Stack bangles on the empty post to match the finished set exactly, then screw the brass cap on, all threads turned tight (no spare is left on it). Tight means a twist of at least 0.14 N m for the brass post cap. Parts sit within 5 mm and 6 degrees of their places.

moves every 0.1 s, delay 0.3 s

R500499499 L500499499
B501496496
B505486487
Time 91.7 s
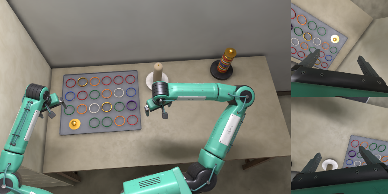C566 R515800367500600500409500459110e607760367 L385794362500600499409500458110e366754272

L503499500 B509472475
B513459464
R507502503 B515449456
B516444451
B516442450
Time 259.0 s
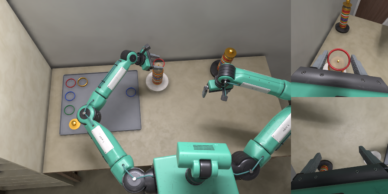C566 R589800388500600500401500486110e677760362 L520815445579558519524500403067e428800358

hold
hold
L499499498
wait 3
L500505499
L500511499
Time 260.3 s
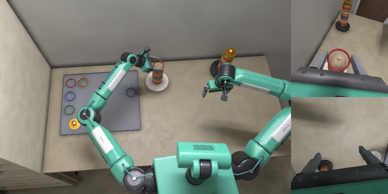C566 R589800389500600500401500486110e677760362 L520822445579558519524500403067e427804357

L500514498500500500517e502509500
L499506499
hold
hold
hold
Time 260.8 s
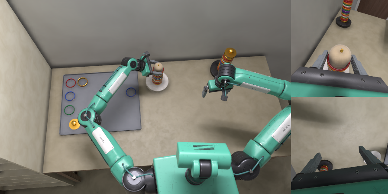C566 R589800389500600500401500486110e677760362 L520832445579558519523500403084e427808356

hold
L493498497
L485496495
L474494493
L464493491
L455492491
L450492491500499500500e479495481
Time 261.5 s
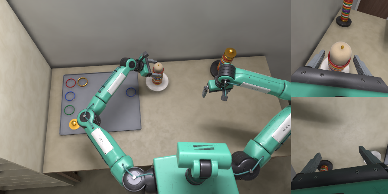C566 R589800389500600500401500486110e677760362 L514830444579558519523500403084e423808354

L447494492499497500500
L447495493500494500500
L447499495500492500500
L446499496500491500500
L446501497500490500500
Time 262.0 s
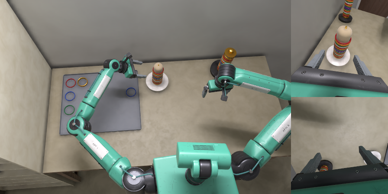C566 R589800388500600500401500486110e677760362 L490828440579558522527500404084e411807342

L447503498500489500500e484497476
L446505498500488500500
L446505498500487500500
L446507499500486500500
L447508499500486500500
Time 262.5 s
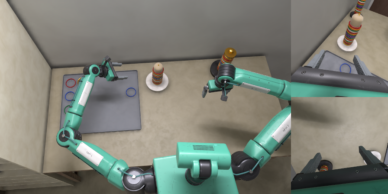C566 R589800388500600500401500486110e677760362 L461829439573558536544500410084e401806328

L447510499500486501500
L447511499500485501500e492497484
L447512499500485500500
L447513499500485500500
L448515500500485500500
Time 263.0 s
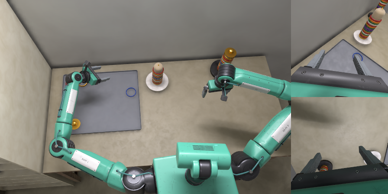C566 R589800388500600500401500486110e677760362 L432833439561558553566500425084e395806316

L447517500500484500500
L449518499500485501500
L450521499500485501500
L452525499500485501500e501505500
L455528499500486500500e502506504
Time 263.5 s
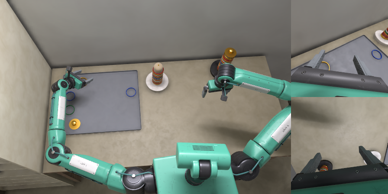C566 R589800388500600500401500486110e677760362 L400843440543558569585500448084e393808310

L462528499500490500500
L470528498500493501500
L481522499
L489515499500498500500
L495507499
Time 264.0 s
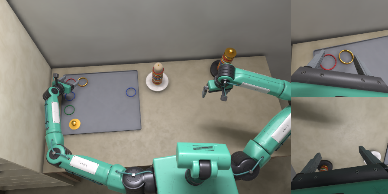C566 R589800388500600500401500486110e677760362 L379857440528558576594499466084e395813311

hold
hold
hold
hold
hold
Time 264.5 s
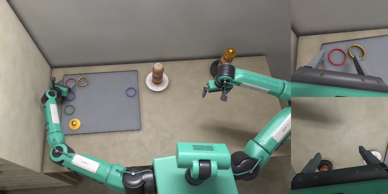C566 R589800388500600500401500486110e677760362 L375863440526558577595499468084e396815313

L502497500
L503497500
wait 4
Le504511502
L502499499e506520501
Le506520503
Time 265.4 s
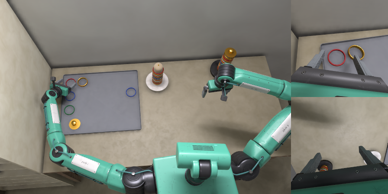C566 R589800388500600500401500486110e677760362 L375862440526558577595499469084e396815313

Le507519504
L502499500e509520505
Le509521506
Le510520507
L502499499e511520507
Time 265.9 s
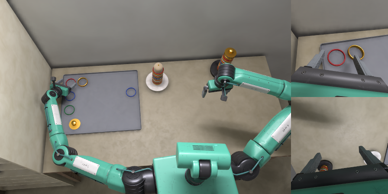C566 R589800388500600500401500486110e677760362 L375862440526558577595500469084e399825313

Le512520509
L502499499500501500500e514520511
L502499500e515519513
Le516518513
L502499500e518518514
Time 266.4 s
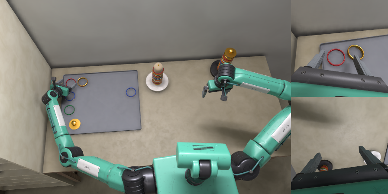C566 R589800388500600500401500486110e677760362 L375862440525558577595500469084e404835315

L502498500e519516516
Le520515517
L502498500500500500500e520512518
L502498500e520510520
L502498500e521508521
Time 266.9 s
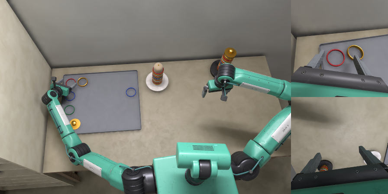C566 R589800388500600500401500486110e677760362 L375862440526558577595500468084e413845322

L502498500e521506522
Le521503522
L502498501e521501523
L502498501e521499524
L502498500500501501500e520496524
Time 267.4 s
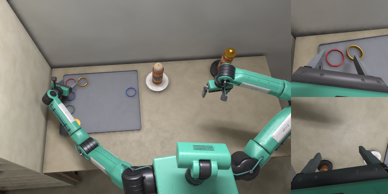C566 R589800388500600500401500486110e677760362 L375862440526558577595500469084e424849332

L502497500e519493523
Le518491523
L501497500e517489522
L501497500500499500500e516489520
L501498501500497500500e513495513
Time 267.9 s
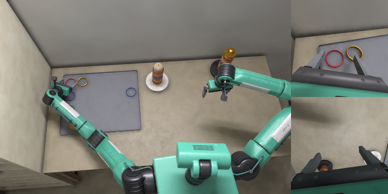C566 R589800388500600500401500486110e677760362 L375862440526558577595500468084e435848344

L501499501500494500500
L499499501500490500500
L499499503500486500500
L500499504500483501500
L500500504500482501500
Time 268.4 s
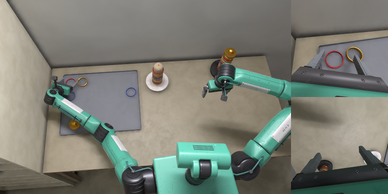C566 R589800388500600500401500486110e677760362 L375862440521558579597500474084e443848350

L500500503500481500500
L499499503500481500500
L499500503500481500500
L499499502500481500500
L499499502500481500500
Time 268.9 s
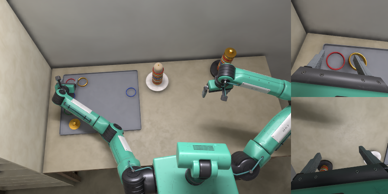C566 R589800388500600500401500486110e677760362 L374863442492558581600500510084e456854351

L500499502500481500500
L500500502500481500500
L499499502500481501500
L499499501500481501500e525489512
L500499501500481500500e528482517
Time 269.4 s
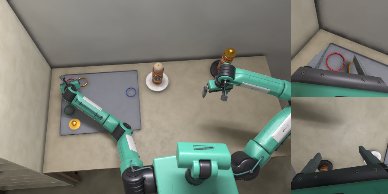C566 R589800388500600500401500486110e677760362 L374863444467558574591500541084e469855354

L500499501500481500500e530474521
L500499500500481500500e528470522
L500499500500482500500e523469519
L500501500500484500500e518467518
L500508500500489500500e513467516
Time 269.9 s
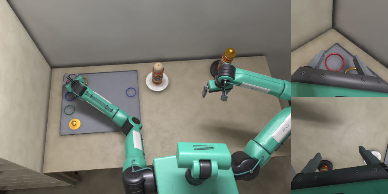C566 R589800389500600500401500486110e677760362 L373864444441558556569500572084e483845363

L501515500500494500500e508469514
L500517499e503478509
L500514499500499500500e499488505
L500509499e498495502
Le497499501
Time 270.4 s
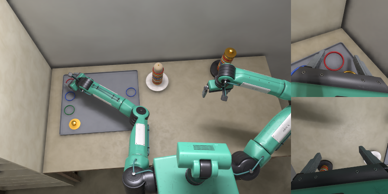C566 R589800389500600500401500486110e677760362 L373869445432558546556500583084e490830371

L500500498
L500500498500500500472
hold
hold
hold
hold
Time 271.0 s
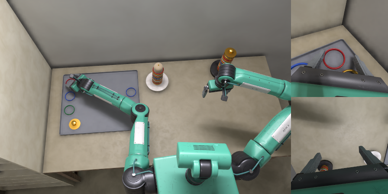C566 R589800388500600500401500486110e677760362 L374872445432558545555500583084e491829371

hold
hold
hold
hold
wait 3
L499499498
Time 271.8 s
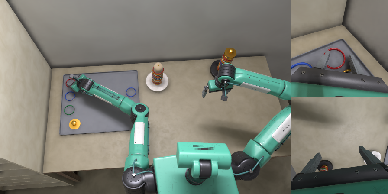C566 R589800389500600500401500486110e677760362 L374872445432558545555500583056e491829371

L498500498
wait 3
L500494499500500500528
L500490499
L498490497
L497495495
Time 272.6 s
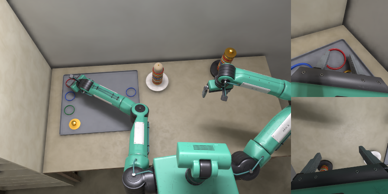C566 R589800389500600500401500486110e677760362 L373872444432558545555500583056e490829371

L495498495
L495501495
L497506496
L499509497e496498501
L500509498e497495502
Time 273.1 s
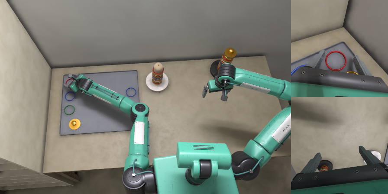C566 R589800388500600500401500486110e677760362 L372869443432558545555500583084e490828371

L500507499e496495502
hold
hold
hold
L500500499500500499472
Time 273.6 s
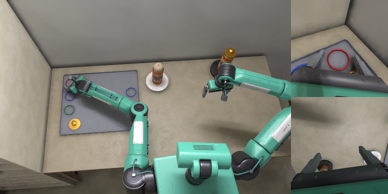C566 R589800388500600500401500486110e677760362 L371874443432558545555500583084e489827372

hold
L500499498500500500500
hold
hold
hold
hold
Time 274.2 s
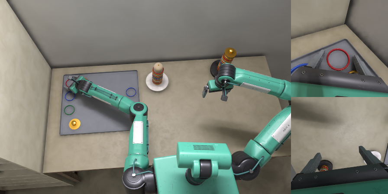C566 R589800388500600500401500486110e677760362 L371874442432558545555500583084e489827372

hold
hold
hold
L499492499e498490504
L499482499e500480507
L501468499e504477507
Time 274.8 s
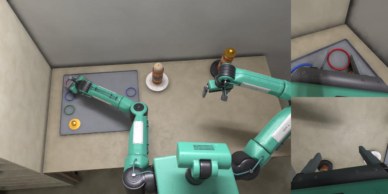C566 R589800389500600500401500486110e677760362 L371874442432558545555500583066e489827372

L502459498500501500500e506477506
L503450499500505500500
L504446499500510500500
L507444499500514500500
L510444499500516501500e501484503
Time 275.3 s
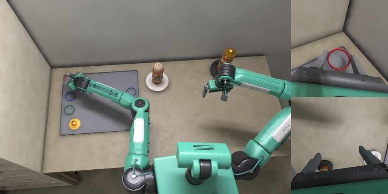C566 R589800389500600500401500486110e677760362 L372857443434558547558500581066e492815375

L513445500500517501500e500485502
L515445501500518500500
L518447500500518500500
L520449500500519500500
L524452500499519500500
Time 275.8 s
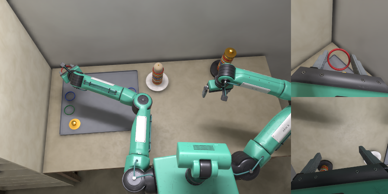C566 R589800389500600500401500486110e677760362 L379825444452558566581500558066e494804377

L527454500500519500500
L531458501500519500500
L532462501500519500500
L532469501499518500500
L530475500500516500500
